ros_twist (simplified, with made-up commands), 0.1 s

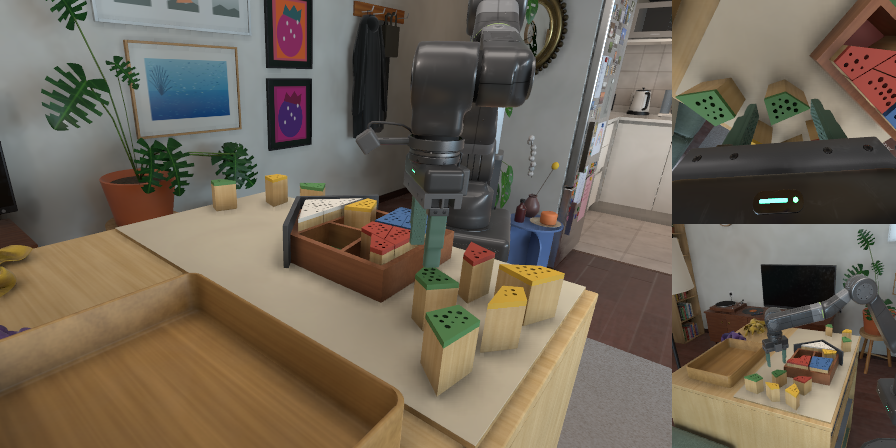R 687 -6 128, -1 -1 -100, -90 -43 1, 64. Base. Camera 1226 74 354, -87 -34 -35, -37 93 2

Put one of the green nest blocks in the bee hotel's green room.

twist: {linear: {x: 0.233, y: 0.106, z: -0.026}, angular: {x: 0.04, y: -0.01, z: 1.37}}
gripper: {position: 0.064}
cmd_vel: {linear: {x: 0.000, y: 0.000}, angular: {z: 0.00}}
